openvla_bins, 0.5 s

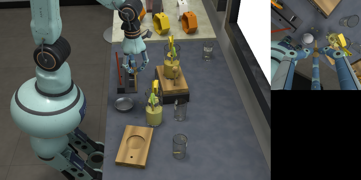R -2 -86 1336, 6 78 62, 28 59 -76, 15, tips 0 -16 145, 13 7 145, -14 8 145. Base. Camera 997, -4 -77 -63

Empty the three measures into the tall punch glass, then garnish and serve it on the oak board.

123 201 69 131 129 132 1 128 128 128 128 128 128 128 128 128 128 128 128
